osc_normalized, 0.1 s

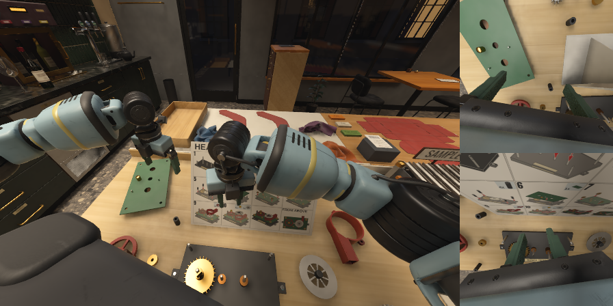R 409 117 169, 0 0 -100, 50 -87 0, 38. L 448 381 182, 0 0 -100, 0 -100 0, 110. Base. Camera 184 30 560, 71 27 -65, 36 -93 0

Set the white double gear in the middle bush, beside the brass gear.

[-0.012, -0.079, -0.017, 0.000, 0.000, 0.000, 0.36, 0.000, 0.000, 0.000, 0.000, 0.000, 0.000, -1.00, 0.001, 0.002, -0.001]
